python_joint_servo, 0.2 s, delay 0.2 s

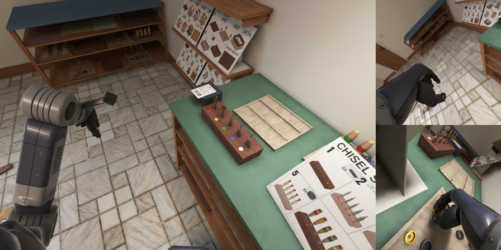R joints 71 71 -106 30 135 -68 -101, 447 -557 27, 0 0 -100, 71 71 0, 12, tips 15 34 124, 24 61 125, 6 61 125, -10 40 61, -21 40 55. L joints 53 42 -47 118 18 -110 33, 460 308 243, 0 0 -100, -91 -42 0, 17, tips 15 -25 125, 15 -69 126, 6 -43 74, -10 -41 66, -21 -39 59. Torso joints 610. Base. Camera 111 2 687, 65 3 -76, 4 -100 0
right.servo_j([1.247, 1.244, -1.851, 0.522, 2.350, -1.184, -1.767])
right.gripper.move(0.012)
right.move_thumb(0.015, 0.034, 0.124)
right.move_index(0.024, 0.061, 0.125)
right.move_middle(0.006, 0.061, 0.125)
right.move_ring(-0.010, 0.040, 0.061)
right.move_little(-0.021, 0.040, 0.055)
left.servo_j([0.920, 0.729, -0.827, 2.057, 0.314, -1.915, 0.577])
left.gripper.move(0.017)
left.move_thumb(0.015, -0.025, 0.125)
left.move_index(0.015, -0.069, 0.126)
left.move_middle(0.006, -0.043, 0.074)
left.move_ring(-0.010, -0.041, 0.066)
left.move_little(-0.021, -0.039, 0.059)
torso.move(0.610)
base.move(0.000, 0.000, 0.000)

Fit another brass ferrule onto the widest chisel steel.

right.servo_j([1.285, 1.358, -1.887, 0.650, 2.381, -1.215, -1.666])
right.gripper.move(0.000)
right.move_thumb(0.017, 0.046, 0.120)
right.move_index(0.023, 0.054, 0.123)
right.move_middle(0.005, 0.055, 0.122)
right.move_ring(-0.010, 0.041, 0.058)
right.move_little(-0.021, 0.040, 0.052)
left.servo_j([0.922, 0.726, -0.829, 2.056, 0.313, -1.912, 0.576])
left.move_thumb(0.015, -0.024, 0.124)
left.move_index(0.015, -0.070, 0.125)
